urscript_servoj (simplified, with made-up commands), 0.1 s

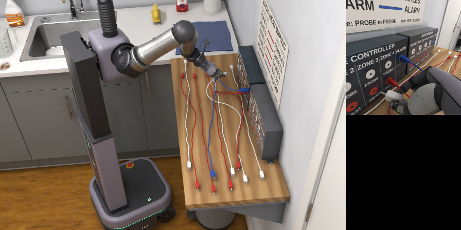R joints 135 29 25 128 61 80 25, 489 -224 113, 71 -7 -70, -10 -100 0, 3, tips 13 28 104, 14 49 105, 6 38 53, -9 36 47. Torso joints 845. Base. Camera -377 -1566 1328, 30 67 -68, 89 -45 -5
servoj([2.3580, 0.5055, 0.4449, 2.2279, 1.0592, 1.4019, 0.4333])
rq_move(246)
set_thumb([0.013, 0.028, 0.104])
set_index([0.014, 0.049, 0.105])
set_middle([0.006, 0.038, 0.053])
set_ring([-0.009, 0.036, 0.047])
set_torso([0.845])
set_base([0.000, 0.000, 0.0000])

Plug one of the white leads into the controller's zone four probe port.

servoj([2.3454, 0.5394, 0.4139, 2.1396, 1.1860, 1.4649, 0.4570])
rq_move(254)
set_thumb([0.015, 0.042, 0.099])
set_index([0.016, 0.033, 0.099])
set_middle([0.006, 0.037, 0.053])
set_base([0.000, 0.000, 0.0002])
